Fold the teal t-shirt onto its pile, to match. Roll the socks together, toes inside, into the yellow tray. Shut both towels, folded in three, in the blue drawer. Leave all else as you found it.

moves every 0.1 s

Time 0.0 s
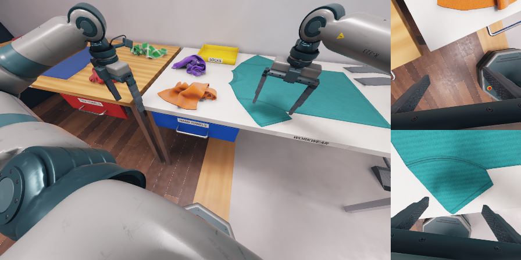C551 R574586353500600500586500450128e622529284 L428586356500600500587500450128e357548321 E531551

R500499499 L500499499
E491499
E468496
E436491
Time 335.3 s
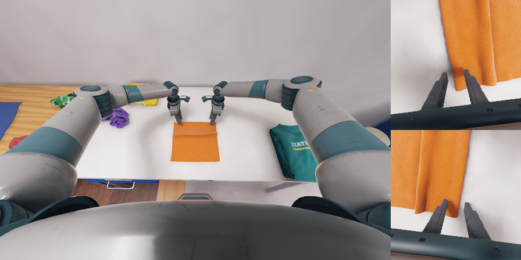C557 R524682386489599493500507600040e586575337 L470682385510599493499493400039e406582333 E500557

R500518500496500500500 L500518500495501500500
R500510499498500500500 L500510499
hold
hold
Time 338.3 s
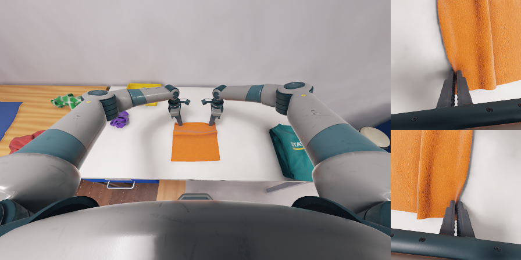C557 R523687384489599490499510600006e583580337 L470687383510599490498490401006e410586333 E500557

hold
L499503495
L499503496
R501502497500500499490 L499503496500500500490
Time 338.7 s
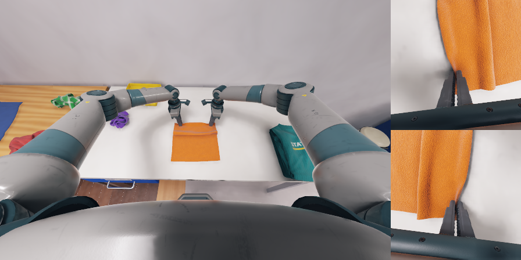C557 R523687383489599491499509600005e584580336 L470687383511599490498490401004e409586332 E500557

L499503497
hold
hold
R502497496 L499498497
R502491495500500500500 L499493495
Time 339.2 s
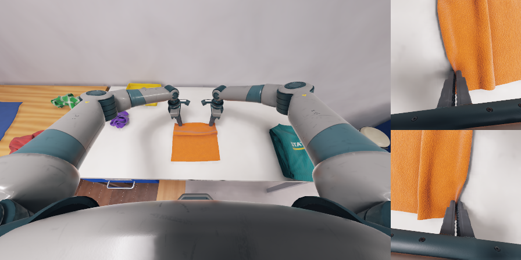C557 R523687383490599491499509600005e584579336 L470687382511599490499490400004e409586332 E500557

R502483492501500500500 L499484493501500501500
R502475490 L499477490502500501500
R501471487502500500500 L499472487503500501500
R501471485503500500500 L499471485503500500500
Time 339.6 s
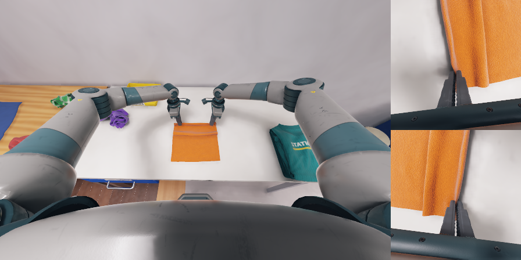C557 R524681380489599492499508600005e589575336 L470681379510599492499492400004e404582331 E500557

R500472483504501500500e516479500 L500472482503500500500
R500474481504501500500 L499474481504499500500
R500475479504501500500 L500476478504499500500
R501476477504500500500 L499476477504499500500e480485496
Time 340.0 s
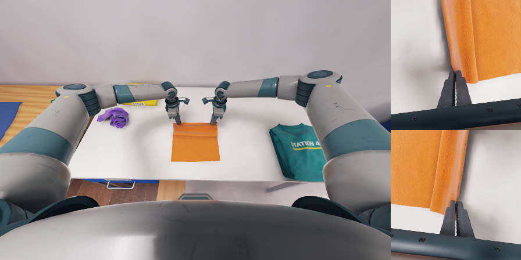C557 R524672374489599497500503600005e596568335 L470673374510599497500497400004e396578330 E500557

R500476476504500500500 L500476476504500500500
R500477475504501500500 L500477476504500500500
R500478476505501499500 L499477476505500500500
R500478476505501499500 L499478476505500500500
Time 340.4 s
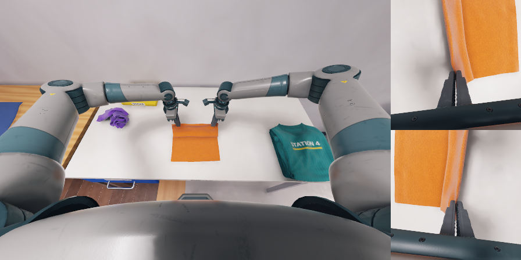C557 R524665367489599502501498600005e602563334 L470665366510599502500502400004e390573329 E500557

R500478476506500500500 L499478476506499500500
R500478477506500500500 L500479476506499500500
R500482479505500500500 L500482479505499500500
R500486483504501500500 L500486483504500500500
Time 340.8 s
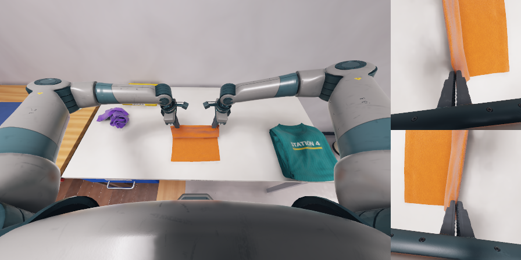C557 R524658360489599508501492600005e606559332 L470658359510599508501508400004e385570327 E500557

R500491489 L499491490
hold
R500498498
L500499499
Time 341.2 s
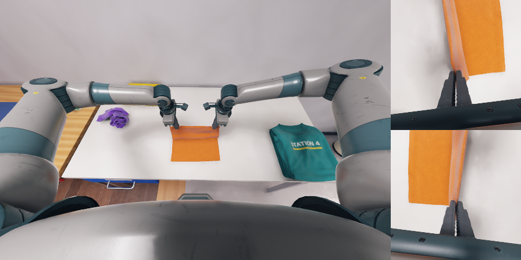C557 R524656357489599510502491600005e608558332 L470656357510599510501510400004e384570326 E500557

hold
hold
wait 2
R500501495502500499500 L500501494502500500500
R500502489504500499500e500501500 L500502489504499500500
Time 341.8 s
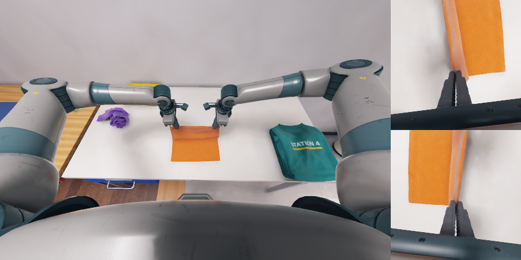C557 R524656357489599510502490600005e608558332 L470656357510599510501510401004e383570326 E500557

R500505482507500499500e501504499 L500505481507499500500
R500507477510501500500 L500506476509499500500
R500510474511501500500 L501509473510499500500
R500511474511501500500 L501510473510499500500e497516493
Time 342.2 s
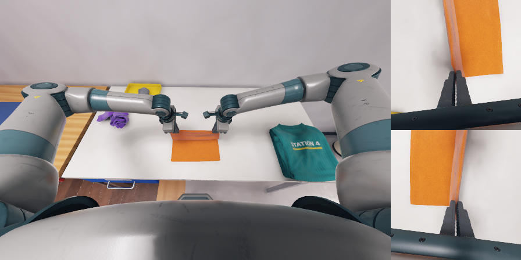C557 R524659351490598519502481598005e609561331 L470659350510598519502519402004e382573324 E500557

R500513475510501500500 L501513474510499500500e499518493
R500516476509501500500 L501515476509499500500
R500518476509501500500 L500518477509499500500
R500520477509501500500 L500520478508499500500
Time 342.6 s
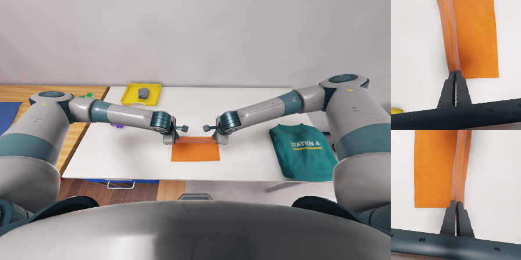C557 R524664343490595529503471596005e609569329 L470664342510595529503529404004e381580322 E500557

R500521478508501499500 L500521478508499500500
R500521478508501499500 L500522478508499500500
R500521478508501500500 L501521478509499500500
R500520477509501500500 L500520478509499500500
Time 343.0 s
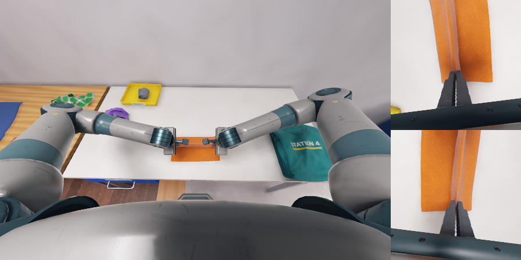C557 R524671336491592537504463593005e608579327 L470671336509592537504537407004e382589318 E500557

R500520477509501500500e494532491 L501519477509499500500
R500519476509501500500 L501519477508499500500
R500519476508501500500 L501519476508499500500
R500518477507501500500 L500519477507499500500
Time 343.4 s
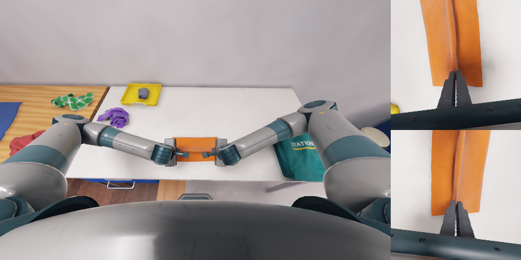C557 R524678329491589546505455589005e606590323 L471678328509589545505545411004e384599313 E500557

R500516481506500500500 L500516480506499500500e503520489
R500513485505500500500 L500513484505500500500
R500508490 L500508490
hold
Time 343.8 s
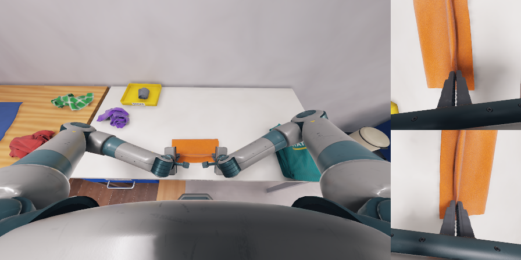C557 R524683324491586550505450586005e604598320 L471683323509586550505550413004e385605310 E500557

hold
hold
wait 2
R501500498 L500500498501499500500
R501501496502500500500 L500501497502499499500
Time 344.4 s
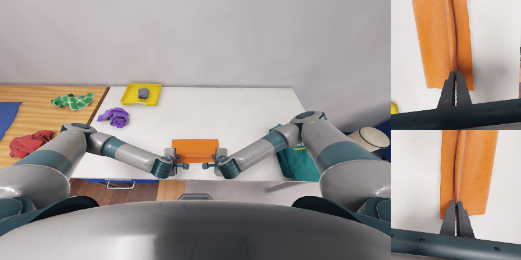C557 R524683323491586551505450586005e604598319 L471683323509586550505550414004e385606310 E500557

R501502494503501500500 L500501495503499499500
R500501493504501500511 L499500494504500500511
R500499494 L499498494
R500496495503500500511 L500497495503500500522
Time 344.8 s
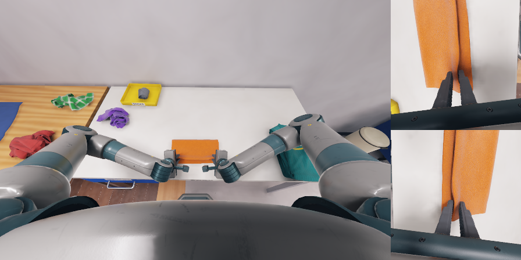C557 R524683322492584553506447585016e603601318 L470683321509584553506553415015e385608308 E500557

R500495496 L500495496
R500495497 L500495497
R500496498
L500497499
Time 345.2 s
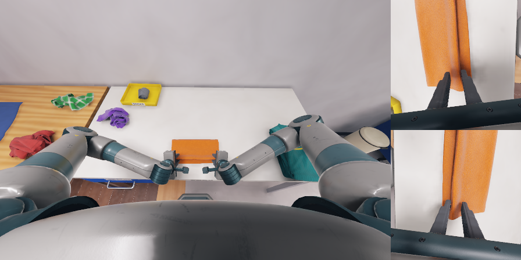C557 R524682321491583554506446584026e603601318 L470682321509583554506554416026e385608308 E500557

R500498499
hold
hold
hold
R500492494496500500500 L501492493496500500500
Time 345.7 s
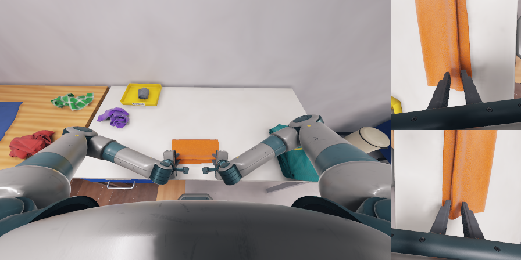C557 R524682321491583554506446584026e603601318 L470682320509583554506554416026e385608308 E500557

R499484489492500500508e502485509 L501485488492501500508
R500474488487499500500e506472514 L499474487487501500500
R501467492483498500510e511458518 L495467492483502501506
R504462502481498500500 L488463502481502501500
